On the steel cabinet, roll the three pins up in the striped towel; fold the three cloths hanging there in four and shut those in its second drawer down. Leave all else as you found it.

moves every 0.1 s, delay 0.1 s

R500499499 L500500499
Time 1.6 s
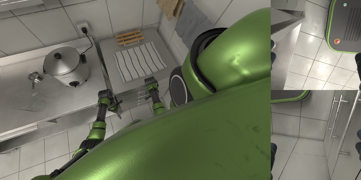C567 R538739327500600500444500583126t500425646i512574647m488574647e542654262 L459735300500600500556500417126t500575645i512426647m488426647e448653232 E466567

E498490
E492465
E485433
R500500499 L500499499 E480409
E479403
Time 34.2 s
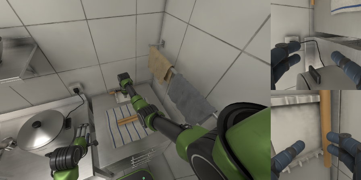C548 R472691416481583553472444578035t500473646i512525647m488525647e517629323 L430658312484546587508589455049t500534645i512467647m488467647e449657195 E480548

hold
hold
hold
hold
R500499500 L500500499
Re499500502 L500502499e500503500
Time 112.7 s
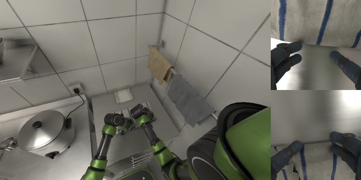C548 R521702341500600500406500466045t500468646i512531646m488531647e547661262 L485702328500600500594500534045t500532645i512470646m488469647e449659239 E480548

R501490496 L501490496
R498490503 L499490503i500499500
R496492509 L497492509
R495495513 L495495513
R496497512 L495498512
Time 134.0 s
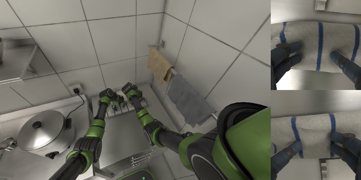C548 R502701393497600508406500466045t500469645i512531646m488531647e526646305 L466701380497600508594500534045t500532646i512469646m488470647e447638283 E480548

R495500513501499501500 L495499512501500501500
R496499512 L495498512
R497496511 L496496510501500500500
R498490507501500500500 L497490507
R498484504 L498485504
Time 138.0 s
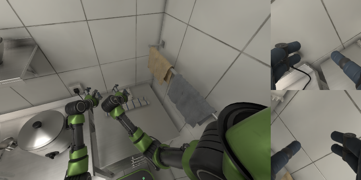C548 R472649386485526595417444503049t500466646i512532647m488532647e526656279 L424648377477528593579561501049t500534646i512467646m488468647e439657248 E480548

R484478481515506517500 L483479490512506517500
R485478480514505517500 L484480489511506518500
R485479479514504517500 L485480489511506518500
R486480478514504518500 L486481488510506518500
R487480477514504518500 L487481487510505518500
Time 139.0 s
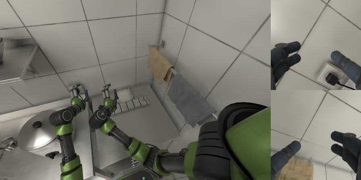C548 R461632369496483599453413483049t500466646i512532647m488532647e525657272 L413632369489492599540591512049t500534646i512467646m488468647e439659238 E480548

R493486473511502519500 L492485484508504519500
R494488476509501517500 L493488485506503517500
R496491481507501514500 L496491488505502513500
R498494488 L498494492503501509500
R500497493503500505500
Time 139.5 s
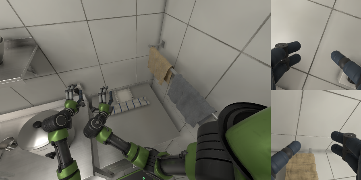C548 R458627360504471596473408473049t500466646i512532647m488532647e526658270 L410628363497481598519596519049t500534646i512467646m488468647e440660235 E480548

R501499497501500502500
L501499499
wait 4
R502499500 L502499500
hold
hold
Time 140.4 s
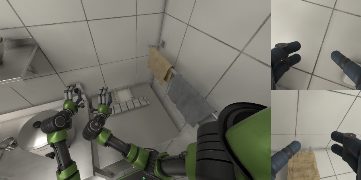C548 R458627359505470595476407472049t500466646i512532647m488532647e526658270 L409627363498480598516597520049t500534646i512467646m488468647e440660234 E480548

hold
hold
B499500497
B497502487
B493504472
B490505458
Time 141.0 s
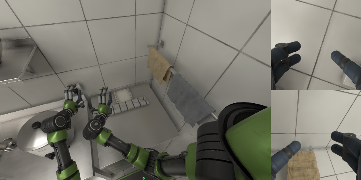C548 R458627359505470595476407472049t500466646i512532647m488532647e527658268 L410627363498480598516597520049t500534646i512467646m488468647e440660234 E480548

B487507447
B485508437
B484509431
B484510428
B484510428
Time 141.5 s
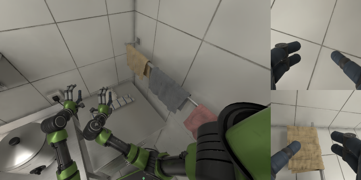C548 R458627359505470595476407472049t500466646i512532647m488532647e527658268 L409627363498480598516597520049t500534646i512467646m488468647e439660235 E480548

B484509431
B485508438
B487507447
B490505458
B494503471
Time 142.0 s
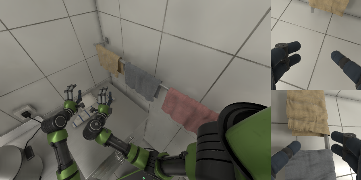C548 R458627359505470595476407472049t500466646i512532647m488532647e526658270 L409627363498480598516597520049t500534646i512467646m488468647e439660235 E480548

B497502486
hold
hold
hold
hold
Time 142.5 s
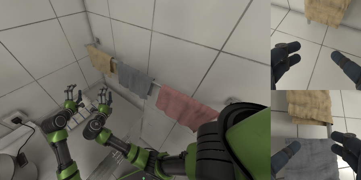C548 R458627359505470595476407472049t500466646i512532647m488532647e526658270 L410627363498480598516597520049t500534646i512467646m488468647e440660234 E480548

hold
R501502499 L501501499
R501508500e499508501 L501508500e500508501
R501516500e499517501 L501516500e500517501
R501525499e500525500 L501525499e500525500
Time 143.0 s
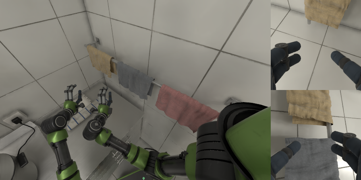C548 R458628359505470595476407472049t500466646i512532647m488532647e526659270 L409627363498480598516597520049t500534646i512467646m488468647e440661234 E480548

R501531499e501528500 L501531499e501528499
R501533499e501529500 L501533499e501529498
R501531499e501529500 L501531499e500529499
R501530499e500529500 L501529499e500529500
R501528499e500529500 L501528499e500529501
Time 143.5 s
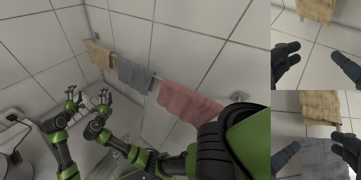C548 R458629359505470595476407472049t500466646i512532647m488532647e526658270 L409629363498480598516597520049t500534646i512467646m488468647e440660234 E480548

R501528499e500529500 L501528499e500529501
R501528499e500529500 L501528499e500529501
R501528499e500529500 L501528499e500529501
R501526499e499529501 L501526499e499529502
R501521500e497528501 L501521499e498529504
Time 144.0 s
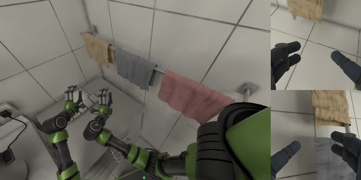C548 R458629359505470595476407472049t500466646i512532647m488532647e526659270 L409629363498480598516597520049t500534646i512467646m488468647e440661234 E480548

R501513500e498520501 L501513500e498520504
hold
hold
hold
hold
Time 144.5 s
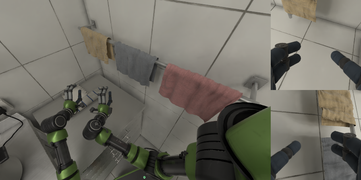C548 R458627359505470595476407472049t500466646i512532647m488532647e526658270 L409627363498480598516597520049t500534646i512467646m488468647e439660235 E480548

E510500
R501500499 L501500499 E530500
E547500
E548500
hold
hold
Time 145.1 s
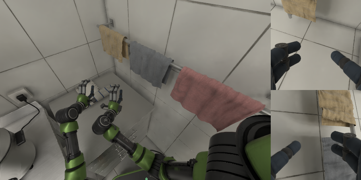C548 R481627364521470593471407476049t500466646i512532647m488532647e532658265 L434627377515480597519597517049t500534646i512467646m488468647e441660245 E490548

hold
hold
hold
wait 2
R501500503502500498500 L503499505501500499500
R501502508504501496500 L505500514503501497500
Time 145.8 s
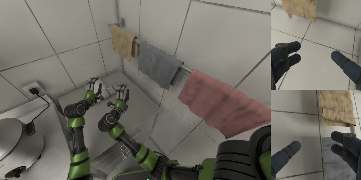C548 R485627365524469592470407477049t500466646i512532647m488532647e533658264 L439627379518480596520597516049t500534646i512467646m488468647e442660247 E492548

R501503516507502493500 L508500528506502494500
R501505523510503490500 L510501540509503491500
R501506528512503488500 L512501550510504489500
R501506531514503486500 L514500555511504488500
R501503532514503486500 L516498557512504488500
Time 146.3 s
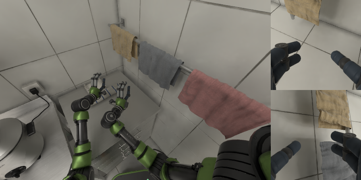C548 R485629376522452585455418465049t500466646i512532647m488532647e532656267 L443627397519465592534590527049t500534646i512467646m488468647e440658258 E492548

R502499533514503486500 L517495556512504488500
R504492533513503487500 L519490555511503488500
R506485533512502487500 L520485554510503489500
R507480533511502488500 L521481553509502490500
R508477532511501488500 L522479552509502491500
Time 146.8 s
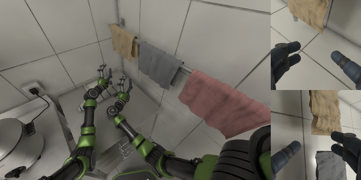C548 R487625387516436575442433454049t500466646i512532647m488532647e528653276 L450623417517450585547580537049t500534646i512467646m488468647e441650278 E492548

R508476531511501489500 L522479550509502491500
R508478529510501489500 L520480547508502491500
R507481524509501491500 L516483538507501493500
R505486517506501493500 L512487528505501495500
R503491510 L507492516
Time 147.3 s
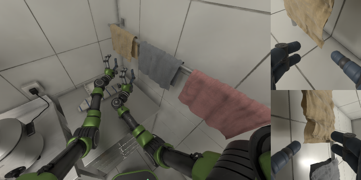C548 R489617398507425565432448448049t500466646i512532647m488532647e526650284 L457616435512439579557569545049t500534646i512467646m488468647e443637296 E492548

hold
R501497500501500500500 L502497501
hold
R501499499
hold
R501499500
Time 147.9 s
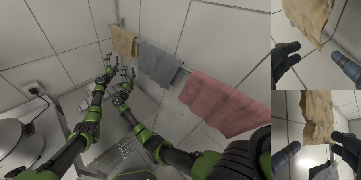C548 R489616400506424564432450447049t500466646i512532647m488532647e526649285 L458615437512439578557568545049t500534646i512467646m488468647e443634299 E492548

R501496501 L501496503
R501493503 L501494507
R501488506 L502490514
R501485509 L503488520
R502483511 L503486522
R502482512 L503486521
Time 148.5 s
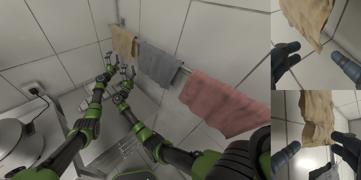C548 R489612402506424564432450447049t500466646i512532647m488532647e525648288 L458612442512438578558568545049t500534646i512467646m488468647e443628305 E492548

R502482513 L503485518
R502482512 L503486516
R502485510 L502487512
R502488508 L502490509
L501493504
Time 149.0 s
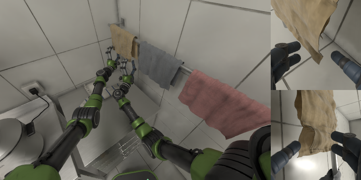C548 R490605407506424564432450447049t500466646i512532647m488532647e524645291 L459607450512438578557568545049t500534646i512467646m488468647e444618312 E492548

L501495501
hold
Rt500504500i500495500m500496500 Lt500495500i500504500m500505500
Rt500505500i500494500m500495500 Li500505500m500506500
Rt500505500m500495500 Lt500494500
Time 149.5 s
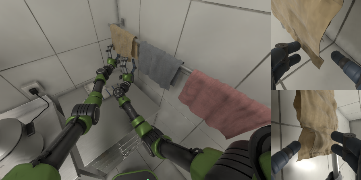C548 R490605408506424564432450447044t500469646i512529647m488530647e524645292 L459606451512439578558568545043t500531646i512470646m488471647e444616313 E492548

Rt500505500i500494500m500495500 Lt500494500i500505501m500506500
Rt500505500i500494500m500495500 Lt500494500i500505500m500506500
Rt500505500i500494500m500495500 Lt500494500i500505500m500506500
Rt500505500i500494500m500495500 Lt500494500i500506500m500506500
Rt500505500i500494500m500495500 Lt500494500i500505500m500506500
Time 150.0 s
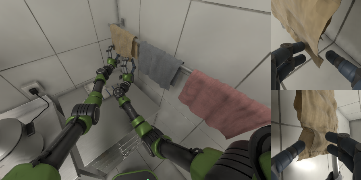C548 R490605408506424564432450447029t500476646i512521647m488523647e524645292 L459606451512439578557568545027t500522646i512477647m488479647e444616313 E492548

Rt500505500i500494500m500495500 Lt500494500i500505500m500506500
Rt500505500i500494500m500495500 Lt500494500i500505500m500506500
Rt500505500i500494500m500495500 Lt500494500i500505500m500506500
Rt500505500i500494500m500495500 Lt500494500i500505500m500506500
Rt500505500i500494499m500495500 Lt500494500i500505500m500506500
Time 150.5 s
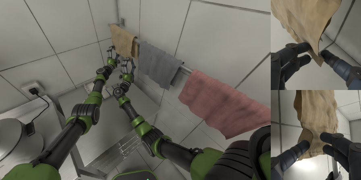C548 R490605408506424564432450447015t500483646i512514647m488517647e524645292 L459606451512439578557568545012t500514646i512483647m488487647e444616313 E492548

Rt500505500i500493499m500495500 Lt500494500i500505500m500506500
Rt500505500i500494500m500494500 Lt500494500i500505500m500506500
Rt500505500i500495500m500494500 Lt500494500i500506500m500506500
Rt500505500i500495500m500494500 Lt500494500i500506500m500506500
Rt500505500i500494500m500494500 Lt500494499i500506499m500507499
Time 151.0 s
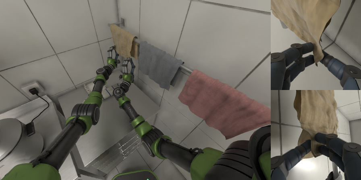C548 R490605408506424564432450447000t500491646i512505647m488508647e524645292 L459606451512439578557568545000t500506647i512491647m488494648e444616313 E492548

Rt500505500m500494500 Li500506500
Rt500506499m500494499 Lt500497498i500506499
Rt500505498i500495498m500496498 Li500507499m500505498
Rt500512495i500489495m500491496 Lt500493497i500505498m500507497
Rt500518491i500484492m500487493 Lt500486494i500508496m500511495
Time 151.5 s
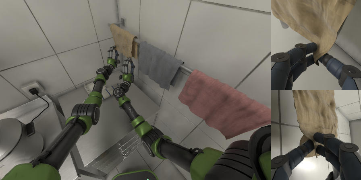C548 R490605408506424564432450447000t500492647i512504648m488505647e524645292 L459606451512439578557568545000t500507647i512494648m488495648e444616313 E492548

Rt500519490i500483492m500485493 Lt500480490i500512493m500515492
Ri500484492 Lt500479489i500513493m500517492
hold
Lm500516492
Lt500481490
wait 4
L500498497
hold
hold
hold
R498498497499500501500 L498497495499500501500
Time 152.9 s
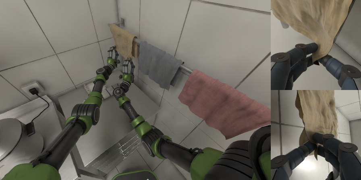C548 R490605408506424564432450447000t500494646i512503648m488504647e524645292 L459606451512439578558568545000t500505647i512495647m488496648e444616313 E492548

R495497494497500503500 L495496492498500503500
R489495489494499506500 L488493487495500506500
R485493485491498509500 L482491483494500508500
R481492482488498511500 L477490480492500510500
R479492480487498512500 L474490479491499512500
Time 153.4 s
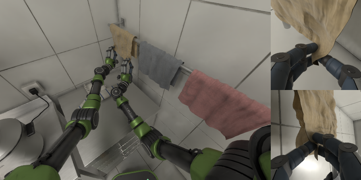C548 R486603405511430571437440451000t500494646i512503648m488504647e522645289 L455604447517445581552575540000t500505647i512495647m488496648e441625307 E492548

R478492479487497513500 L473490479490499513500
R477491479487497513500 L472490479490499513500
R476490478487497513500 L472488478491500512500
R475489477487497513500 L472488477492501511500
R473488475487496512500 L472487476493501511500
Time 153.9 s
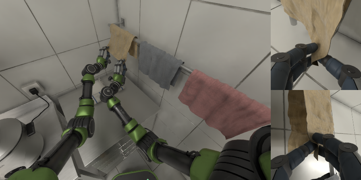C548 R478601398519445582450423460000t500494646i512503648m488504647e516644286 L445601440524458587539587531000t500505646i512495647m488496648e435631302 E492548

R473487474488496512500 L471487475493502510500
R473487474488496512500 L471485475493502510500
R473486474488496512500 L472485475494502510500
R474487475489496511500 L473486476494502510500
R475487476489496510500 L475487477494502509500
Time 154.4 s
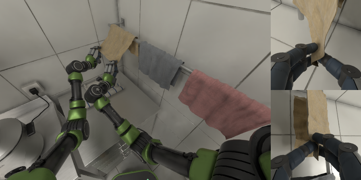C548 R467596388522464591465410473000t500494646i512503648m488504647e508640285 L433596430532471590527594521000t500505646i512495647m488496648e429632299 E492548

R481490480491497509500 L479489481495502508500
R486492485494498507500 L485491486497501506500
R492495491496499504500 L492494492
hold
L500498498
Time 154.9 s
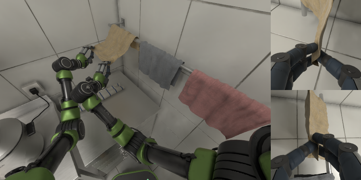C548 R460593382522475594475405481000t500494646i512503648m488504647e503637285 L426593425535478591519597515000t500505646i512495647m488496648e425631299 E492548

hold
hold
hold
hold
L502499500
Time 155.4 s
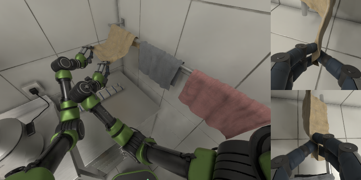C548 R459593382522476595475405481000t500494646i512503648m488504647e503637284 L426593424535479591519597515000t500505646i512495647m488496648e425631299 E492548

hold
hold
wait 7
R502500499
L502500499
Re502497499 Le500495500
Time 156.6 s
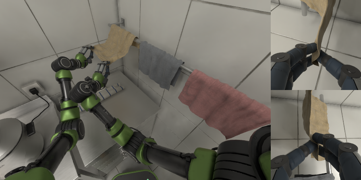C548 R459594382522476595475405481000t500494646i512503648m488504647e503637284 L426593425535479591519597515000t500505646i512495647m488496648e425631299 E492548

Re503494499 Le500493499
Re504492498 Le501490498
Re505491497 Le501489497
Re506489497 Le501488496
Re506488497 Le501486495
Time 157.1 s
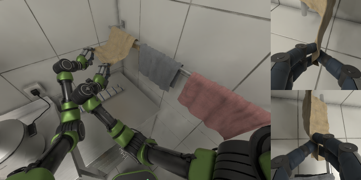C548 R460599382522476595475405481000t500494646i512503648m488504647e504640283 L426599425535479591519597515000t500505646i512495647m488496648e426634298 E492548

R501500499e507486496 Le501485495
Re507484496 Le501483495
Re508483496 Le502481494
Re508481495 L501500499e502480494
Re508480495 Le502479494
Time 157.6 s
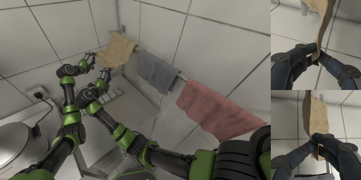C548 R459608382522476595475405481000t500494646i512503648m488504647e507643281 L426608425535479591519597515000t500505646i512495647m488496648e426637295 E492548

Re508479495 Le502478494
Re508478495 Le502477494
Re508477496 L501500499499500500500e502476494
Re507477496 Le502476495
Re507477496 Le501476495
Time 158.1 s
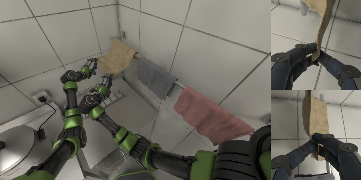C548 R459620382522476595475405481000t500494646i512503648m488504647e510645279 L426620425535479591519597515000t500505646i512495647m488496648e427640292 E492548

Re506477496 Le501476495
Re506476497 Le501476496
Re505476497 Le501475496
Re505476497 Le501475497
Re505476498 L502498498e501475497
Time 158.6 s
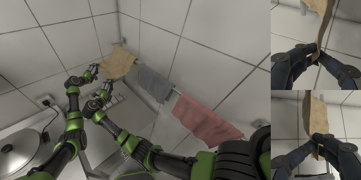C548 R459630382522476595475405481000t500494646i512503648m488504647e512646278 L426630425536479591519597515000t500505646i512495647m488496648e428640290 E492548

Re504475498 Le501475498
Re504475498 Le501474498
Re503474499 Le500473499
Re503474499 L501498499e500472500
Re502476499 Le500475501
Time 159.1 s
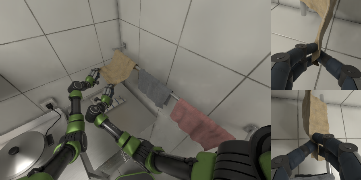C548 R459641382522476595475405481000t500494646i512503648m488504647e514647277 L426640425536479591519597515000t500505646i512495647m488496648e428641288 E492548

R502499499e501480500 Le500478501
Re501484500 Le500482502
L501498499
Re500490501 Le500488502
R501498499
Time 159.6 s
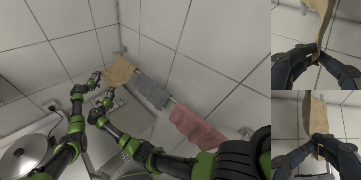C548 R460647382522476595475405481000t500494646i512503648m488504647e515648276 L426647425536479591519597515000t500505646i512495647m488496648e428642288 E492548

hold
hold
hold
R499498496499499502500 L500497496500500501500
R497497493498499503500 L497496493499501502500
R492495487496499506500 L491494488498501503500
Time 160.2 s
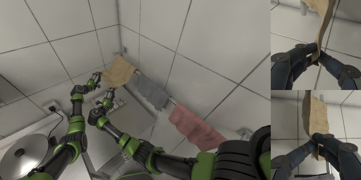C548 R459648381522477595476405482000t500494646i512503648m488504647e515648276 L426648424536480591519597514000t500505646i512495647m488496648e428642287 E492548

R487492483494499508500 L486493483497502505500
R482490478492498511500 L482491478496502506500
R478489474491498512500 L479489475496503507500
R477489472490497513500 L476488473495503508500
R476488471489497514500 L476488472495503508500
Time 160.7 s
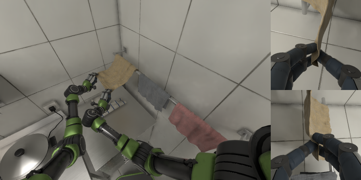C548 R453645374522488597489401491000t500494645i512503648m488504647e512647274 L419645417539486591512599509000t500504646i512495647m488496648e426644283 E492548

R476488471489497515500 L475489471495503508500
R476487471489497515500 L476489471495503508500
R479489471489498514500 L479489471494503508500
R484490470489498514500 L483490470494502508500
R493493468490498513500 L492493469494502508500
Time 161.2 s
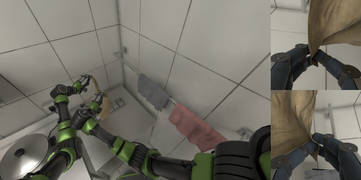C548 R443642363519508598508401506000t500494645i512503648m488503647e508646272 L410641406544498590501600501000t500504646i512495647m488496648e422646280 E492548

R503496467491498512500 L502496467494501508500
R515500465492499511500 L514499466494501509500
R524502464492500511500 L523502464494500509500
R529504463492500511500 L529504464494500509500
R531505463492500510500 L531505463493500509500
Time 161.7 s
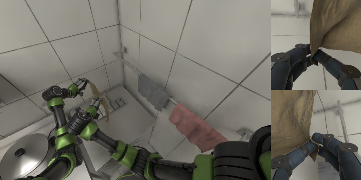C548 R447642348514524596526405520000t500495645i512503648m488503647e515650267 L413642391544512589489599492000t500504646i512495647m488496648e426651272 E492548

R532505463492500510500 L531505463493500509500
R532505464493501510500 L531505463493499509500
R532506464493501509500 L532505464494499509500
R533506464494500508500 L533505464494499508500
R534506464495500506500 L533505464495500507500
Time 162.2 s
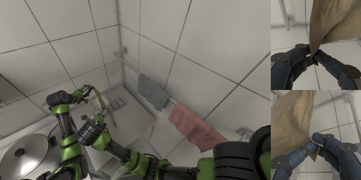C548 R458644336510534593537412528000t500495645i512503648m488503647e528656260 L424644379541525588478596483000t500504646i512495647m488495648e434656262 E492548

R534506464496500505500 L534506464495500507500
R534506465 L534506465496500506500
R534506465498500503500 L534506465496500506500
R535506466498501503500 L534505466496500506500
R534507466498501503500 L533505466496499506500
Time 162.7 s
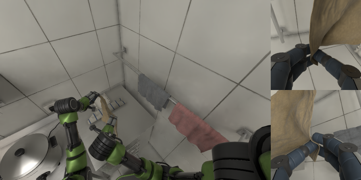C548 R472647321507540591542416533000t500495645i512503648m488503647e542660254 L438647364537535586469592476000t500504646i512495647m488495648e441659250 E492548

R532506468498501503500 L531505469496499506500
R528505472498500502500 L527505472497500505500
R522504478 L521504478498500504500
R515503484499500501500 L515503484498500502500
R509502490 L509501490
